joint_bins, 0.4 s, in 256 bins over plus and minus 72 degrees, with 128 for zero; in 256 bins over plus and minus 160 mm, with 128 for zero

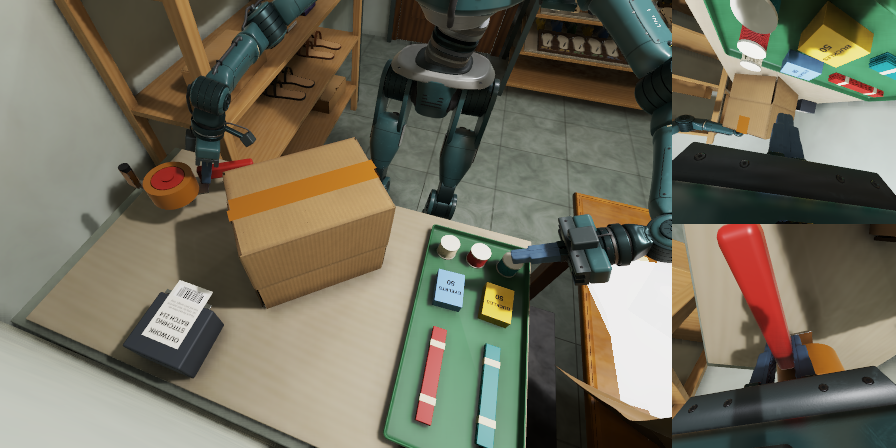R joints 49 42 -43 65 39 -84 -112, 582 -445 104, 20 -27 -94, 84 54 2, 22. L joints 60 42 -70 46 142 -69 82, 594 250 150, 21 -87 -44, 97 24 0, 0. Torso joints 471. Base. Camera 1000 55 682, -54 -22 -81, -36 93 -1

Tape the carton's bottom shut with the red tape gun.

126 119 125 105 125 144 123 127 128 128 128 128 128 128 128 0 128 128 128 128
